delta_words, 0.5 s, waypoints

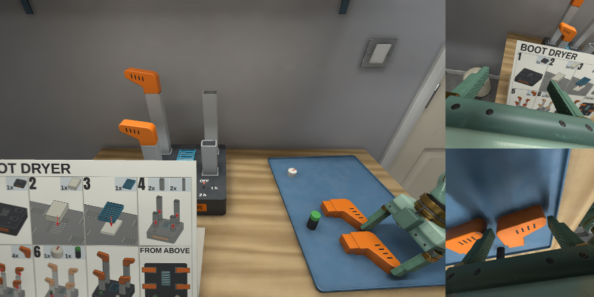R 368 456 263, -43 90 -2, 5 0 -100, 96. L -461 205 163, 8 53 84, 100 0 -9, 106. Base. Head -10 34. Camera 494, 0 56 83, 100 0 0

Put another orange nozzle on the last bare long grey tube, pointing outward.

R down 4 tipaway 0 close 40 L right 0 B500500500
